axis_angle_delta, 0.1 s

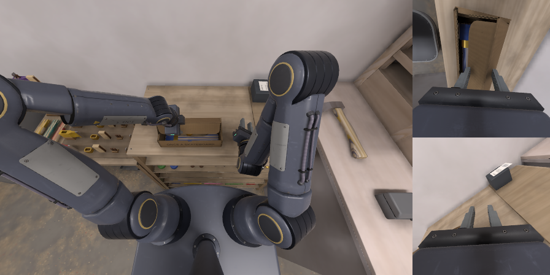R 436 -170 141, 96 -12 -24, -21 -87 -44, 30. L 422 126 135, 39 -11 -91, 92 7 39, 49. Base. Head 1 60. Camera 38 1 694, 50 1 -86, 2 -100 0

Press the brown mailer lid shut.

right position: 2.5 -3.9 0.6; rotation: 1.00 -0.02 0.00 12.8
left position: -0.6 0.1 -1.3; rotation: 0.01 -0.99 0.17 6.4; gripper: 4.8
base: 0.0 0.0 0.0
